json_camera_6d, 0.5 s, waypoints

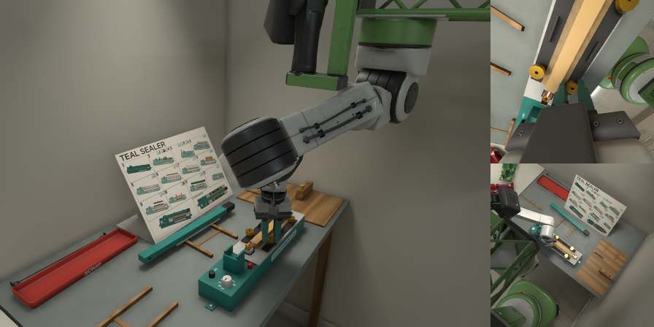R 71 207 910, -3 92 38, 99 -1 11, 22. Base. Camera 617, 3 -93 -37
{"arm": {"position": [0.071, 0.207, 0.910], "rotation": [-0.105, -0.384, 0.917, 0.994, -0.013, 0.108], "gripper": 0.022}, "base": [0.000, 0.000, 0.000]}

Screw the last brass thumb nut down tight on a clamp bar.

{"arm": {"position": [0.071, 0.207, 0.911], "rotation": [0.179, -0.369, 0.912, 0.983, 0.095, -0.154], "gripper": 0.014}, "base": [0.001, 0.000, 0.000]}
